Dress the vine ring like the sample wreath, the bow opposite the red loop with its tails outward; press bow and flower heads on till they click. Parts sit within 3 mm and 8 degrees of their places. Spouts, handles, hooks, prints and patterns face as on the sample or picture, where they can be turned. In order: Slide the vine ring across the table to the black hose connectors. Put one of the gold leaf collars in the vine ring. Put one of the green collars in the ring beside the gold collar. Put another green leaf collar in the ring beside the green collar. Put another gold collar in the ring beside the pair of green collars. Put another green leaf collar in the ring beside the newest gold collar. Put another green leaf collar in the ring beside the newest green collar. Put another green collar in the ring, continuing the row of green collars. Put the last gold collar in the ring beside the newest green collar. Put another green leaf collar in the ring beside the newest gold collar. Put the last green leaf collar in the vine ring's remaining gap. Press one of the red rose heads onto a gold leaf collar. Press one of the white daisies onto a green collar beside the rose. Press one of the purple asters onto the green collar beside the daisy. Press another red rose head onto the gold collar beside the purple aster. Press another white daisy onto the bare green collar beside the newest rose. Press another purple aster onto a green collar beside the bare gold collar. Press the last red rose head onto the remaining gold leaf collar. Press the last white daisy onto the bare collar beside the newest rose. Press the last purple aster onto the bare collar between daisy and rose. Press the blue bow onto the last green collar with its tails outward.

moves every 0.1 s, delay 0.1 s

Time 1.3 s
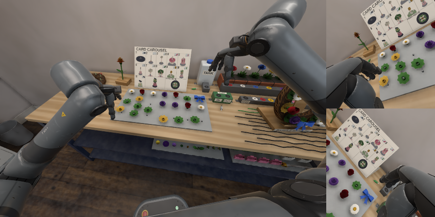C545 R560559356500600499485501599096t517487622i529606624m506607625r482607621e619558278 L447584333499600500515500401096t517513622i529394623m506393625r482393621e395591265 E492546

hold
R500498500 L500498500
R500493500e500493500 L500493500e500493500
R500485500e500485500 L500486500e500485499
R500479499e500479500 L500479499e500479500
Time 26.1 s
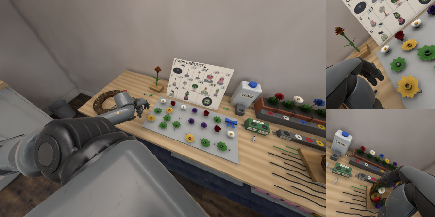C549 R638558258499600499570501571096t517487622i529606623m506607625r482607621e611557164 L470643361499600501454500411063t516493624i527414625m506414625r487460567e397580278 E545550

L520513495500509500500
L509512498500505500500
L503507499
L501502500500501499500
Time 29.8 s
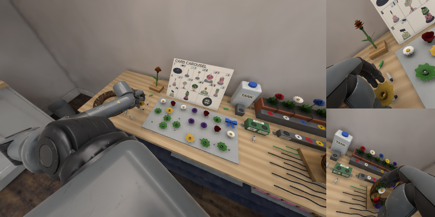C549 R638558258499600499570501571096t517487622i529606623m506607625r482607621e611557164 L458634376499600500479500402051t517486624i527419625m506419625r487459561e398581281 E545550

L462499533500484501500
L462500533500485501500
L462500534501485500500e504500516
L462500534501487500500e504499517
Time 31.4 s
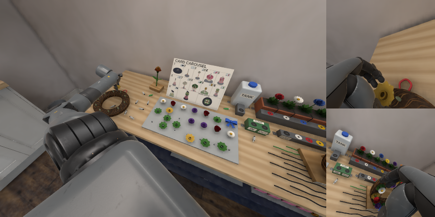C549 R638558258499600499570501571096t517487622i529606623m506607625r482607621e611557164 L406637421498600500530501405051t516486624i527419625m506419624r487459561e409582308 E545550

hold
hold
hold
hold
L503505500t501496500
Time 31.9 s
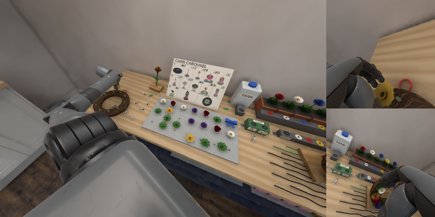C549 R638558258499600499570501571096t517487622i529606623m506607625r482607621e611557164 L406637421498600500529501404051t516486624i527419625m506419624r487459561e409582308 E545550

L506510501
L507517502500499500500
L506521503
L503519502
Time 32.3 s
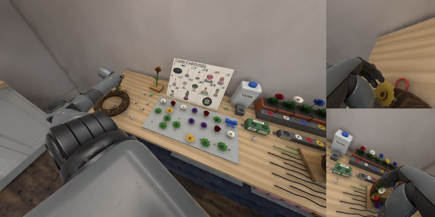C549 R638558258499600499570501571096t517487622i529606623m506607625r482607621e611557164 L409643422498600500530500405051t516486624i527419625m506419624r487459561e412585309 E545550

L501515500
L500512499
L500510500t501497500
L500506500t500499500i500501500m500501500
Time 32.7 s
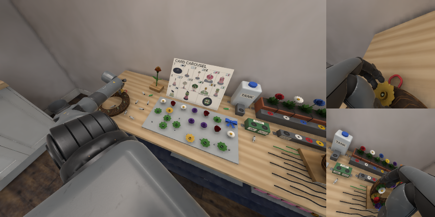C549 R638558258499600499570501571096t517487622i529606623m506607625r482607621e611557164 L409649422498600500530500405051t516486624i527419625m506419624r487459561e413587310 E545550

Lt500501500i500499500m500499500
Lt500501500i500498500m500498500
Lt500502500i500497500m500497500
Lt500503500i500497500m500497500
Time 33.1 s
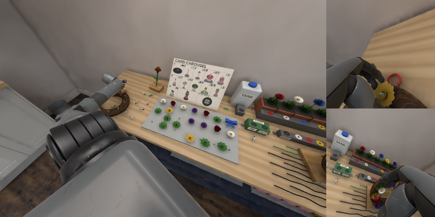C549 R638558258499600499570501571096t517487622i529606623m506607625r482607621e610557164 L409650422498600500530501405053t516488624i527418625m506418624r487459561e414588310 E545550

Lt500503500m500498500r500500501
Lr500501503
Lr500501504
Lr500501504
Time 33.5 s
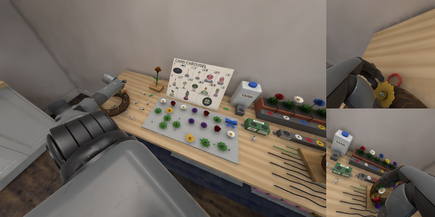C549 R638558258499600499570501571096t517487622i529606623m506607625r482607621e611557164 L409650422498600500530501405058t516490624i527416625m506416624r487459563e414588310 E545550

hold
hold
L500494500
L502488499e494492498
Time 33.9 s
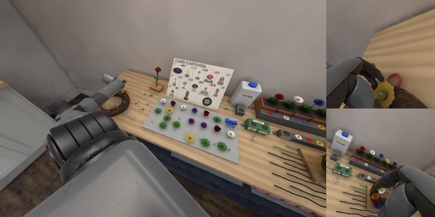C549 R638558258499600499570501571096t517487622i529606623m506607625r482607621e611557164 L409650422498600500530500405059t516491624i527416625m506416624r487460566e414588310 E545550

L510483494500501500500
L520481487500502500500t501502500i500498500m500498500
L531484481500503500500
L540489476500505500500
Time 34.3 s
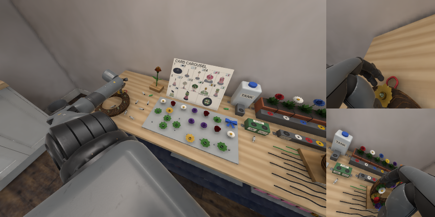C549 R638558258499600499570501571096t517487622i529606623m506607625r482607621e611557164 L415643418498600500528501404060t517491624i527414625m506415624r487460566e410585307 E545550

L543493474500505500500
L544497473499505500500
L545499474499506500500
L545500473499507500500e497503491
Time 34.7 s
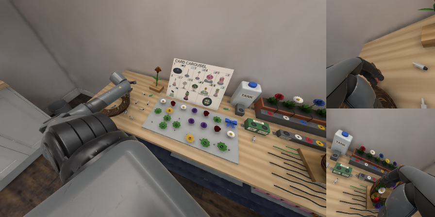C549 R638558258499600499570501571096t517487622i529606623m506607625r482607621e610557164 L434641407498600501521501402062t517492624i527414625m506414624r487460566e407588299 E545550

L545500473500507499500e498503493
L545500473500506499500e501505495
L545500474499506500500
L545500474499507500500
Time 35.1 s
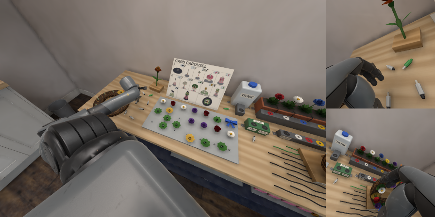C549 R638558258499600499570501571096t517487622i529606623m506607625r482607621e611557164 L454640396498600501512501401062t517492624i527414625m506414624r487460566e407589296 E545550

L545502473500506499500
L544503474500506500500
L544504474499506500500e508507505
L542507475499505500500e510508506
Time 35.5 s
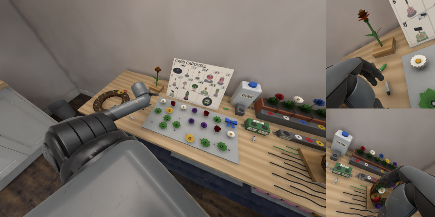C549 R638558258499600499570501571096t517487622i529606623m506607625r482607621e611557164 L474641385498600501502501400062t517492624i527414625m506414624r487460566e410593296 E545550

L536511479500504499500e511510504
L528514484500503499500
L517514490
L507512495499501500500
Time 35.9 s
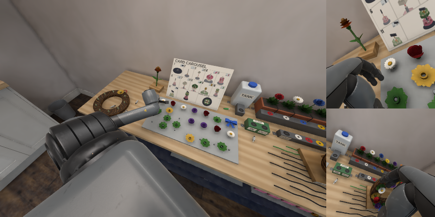C549 R638558258499600499570501571096t517487622i529606623m506607625r482607621e610557164 L488647376498600501497501400062t517492624i527414625m506414624r487460566e415598298 E545550

L502508498
hold
hold
hold
L500506500
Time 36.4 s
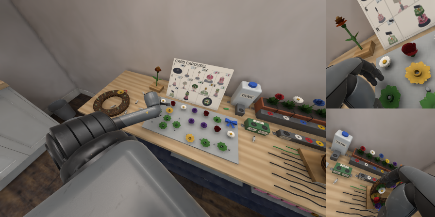C549 R638558258499600499570501571096t517487622i529606623m506607625r482607621e610557164 L489649375498600500496500400062t517492624i527414625m506414624r487460566e415599297 E545550

L501512500
L501515500
L501514501
L500508500
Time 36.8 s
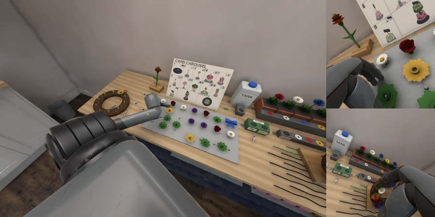C549 R638558258499600499570501571096t517487622i529606623m506607625r482607621e610557164 L489654375498600500496500400062t517492624i527414625m506414624r487460566e417601297 E545550

hold
hold
L500500500t500499500i500502500m500503501
Lt500493500i499508500m500505501
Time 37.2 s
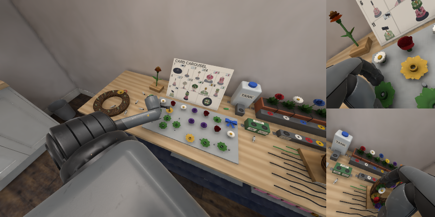C549 R638558258499600499570501571096t517487622i529606623m506607625r482607621e611557164 L489655375498600500496500400062t517492624i527414625m506414624r487460566e417601296 E545550

Lt500491500i499506500m500505500
Lt500497500i500505500m500505500
Lt500502500i500501500m500501500
Lt500498500i500502500m500502500r500500499
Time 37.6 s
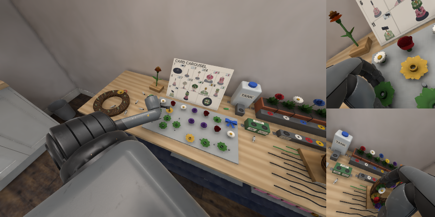C549 R638558258499600499570501571096t517487622i529606623m506607625r482607621e610557164 L489655375498600500496500400053t517489624i527420625m506419625r487460566e417601296 E545550

Lm500500499r500500498
Lt500496499m500502499r500500497
Lt500496499
Li500502500r500499498
